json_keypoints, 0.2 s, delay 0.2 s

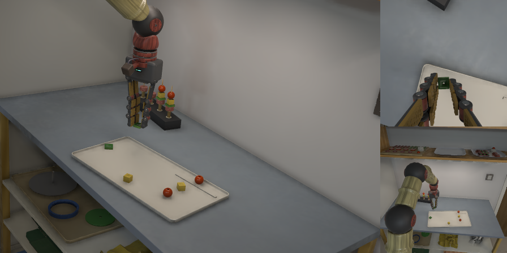R 664 103 89, 0 0 -100, 64 -77 0, 21. Base. Camera 133 -1196 691, 43 81 -40, 90 -42 12
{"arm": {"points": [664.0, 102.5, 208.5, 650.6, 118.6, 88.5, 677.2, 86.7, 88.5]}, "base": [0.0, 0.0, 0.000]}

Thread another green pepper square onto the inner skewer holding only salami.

{"arm": {"points": [664.7, 104.4, 207.7, 653.1, 117.9, 87.7, 675.9, 90.7, 87.7]}, "base": [9.3, 50.8, 0.000]}
